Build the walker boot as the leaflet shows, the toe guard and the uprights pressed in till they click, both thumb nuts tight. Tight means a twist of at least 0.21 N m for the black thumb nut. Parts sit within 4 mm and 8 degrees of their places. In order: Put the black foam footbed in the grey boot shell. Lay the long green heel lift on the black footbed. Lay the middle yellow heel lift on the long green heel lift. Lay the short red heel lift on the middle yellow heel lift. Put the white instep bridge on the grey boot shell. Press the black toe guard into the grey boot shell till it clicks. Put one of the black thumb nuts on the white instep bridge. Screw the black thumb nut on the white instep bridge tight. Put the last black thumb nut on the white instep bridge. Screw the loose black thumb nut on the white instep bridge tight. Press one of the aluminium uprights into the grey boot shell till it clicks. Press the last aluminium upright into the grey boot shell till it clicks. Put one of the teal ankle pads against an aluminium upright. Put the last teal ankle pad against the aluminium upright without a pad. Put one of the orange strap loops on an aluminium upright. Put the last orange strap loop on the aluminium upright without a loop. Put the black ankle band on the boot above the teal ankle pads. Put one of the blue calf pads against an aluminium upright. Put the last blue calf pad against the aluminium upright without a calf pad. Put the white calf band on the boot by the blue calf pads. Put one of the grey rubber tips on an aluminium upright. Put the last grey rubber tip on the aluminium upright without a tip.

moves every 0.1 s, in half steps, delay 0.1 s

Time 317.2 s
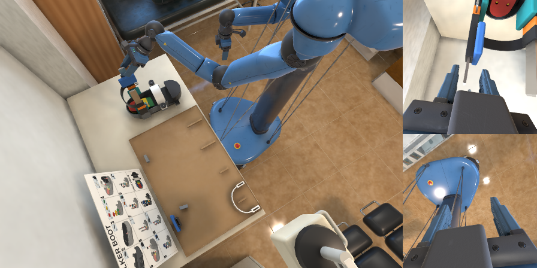C570 R529758459500600500483500599072e608696472 L415712401432567470541501409039e521700382

L494430479514484502540
L488452463525474507540
L484472447535464510540
L483490435546456513540
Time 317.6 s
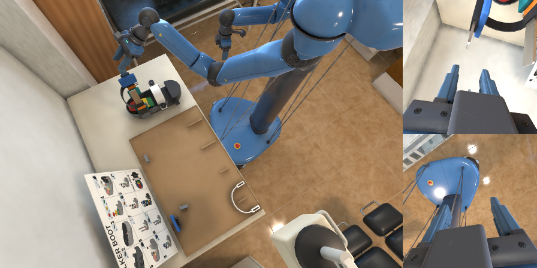C570 R529758459500600500483500599072e608696472 L414696396433568470551513415039e515696382

L482498429550452515540
L482502427550450515539
L484500429548450515500
L488498429548448515500
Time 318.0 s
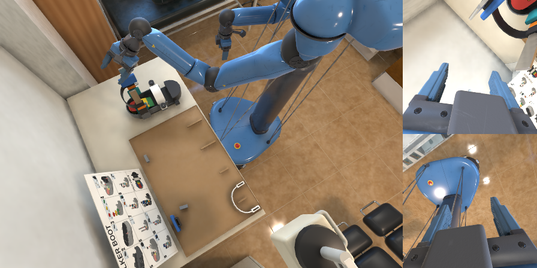C570 R529758459500600500483500599072e608696472 L410695381436572472573546449082e512695375

L490498429548448515500
L492498428548448515500
L494498428548448515500
L496496428548448515500
